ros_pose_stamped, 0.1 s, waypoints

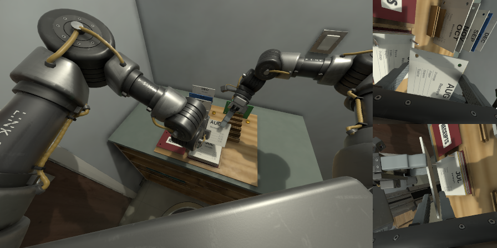R 430 -233 191, -43 60 -67, 61 -36 -71, 20. L 434 -150 166, 54 -47 -70, 61 -36 71, 104. Base. Camera 125 -14 613, 62 -11 -78, -18 -98 0
right_pose: {position: {x: 0.4299, y: -0.2327, z: 0.1912}, orientation: {x: -0.821, y: -0.405, z: 0.064, w: 0.398}}
right_gripper: {position: 0.0200}
left_pose: {position: {x: 0.4337, y: -0.1500, z: 0.1658}, orientation: {x: 0.812, y: 0.438, z: 0.137, w: 0.361}}
left_gripper: {position: 0.1041}
base: {forward: 0.0000, left: 0.0000, turn_left: 0.000}

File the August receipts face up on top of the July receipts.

right_pose: {position: {x: 0.4324, y: -0.2339, z: 0.1945}, orientation: {x: -0.821, y: -0.405, z: 0.064, w: 0.399}}
left_pose: {position: {x: 0.4332, y: -0.1496, z: 0.1666}, orientation: {x: 0.810, y: 0.438, z: 0.135, w: 0.365}}
left_gripper: {position: 0.0941}
base: {forward: 0.0000, left: 0.0000, turn_left: 0.001}
